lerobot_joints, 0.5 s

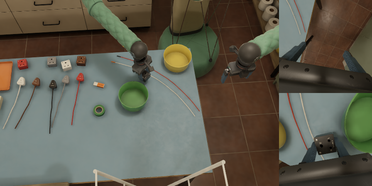R joints 25 86 -29 117 87 -78 -10, 616 -556 64, 13 12 -98, 62 -78 -1, 49. L joints 96 8 -83 75 -87 99 -112, 837 -169 259, 0 0 -100, 0 100 0, 110. Torso joints 586. Camera 1424 -765 1484, -44 10 -89, 22 98 0
{"right_j1.pos": 24.7, "right_j2.pos": 85.8, "right_j3.pos": -28.8, "right_j4.pos": 116.5, "right_j5.pos": 86.5, "right_j6.pos": -77.9, "right_j7.pos": -10.3, "right_grip.pos": 45, "left_j1.pos": 95.6, "left_j2.pos": 7.8, "left_j3.pos": -82.6, "left_j4.pos": 75.1, "left_j5.pos": -87.0, "left_j6.pos": 99.0, "left_j7.pos": -112.1, "left_grip.pos": 100, "t1.pos": 586.1}

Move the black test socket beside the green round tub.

{"right_j1.pos": 33.5, "right_j2.pos": 70.5, "right_j3.pos": -30.7, "right_j4.pos": 109.7, "right_j5.pos": 81.1, "right_j6.pos": -90.1, "right_j7.pos": -29.5, "right_grip.pos": 36, "left_j1.pos": 95.6, "left_j2.pos": 7.9, "left_j3.pos": -82.6, "left_j4.pos": 75.4, "left_j5.pos": -87.0, "left_j6.pos": 99.0, "left_j7.pos": -111.9, "left_grip.pos": 100, "t1.pos": 586.2}
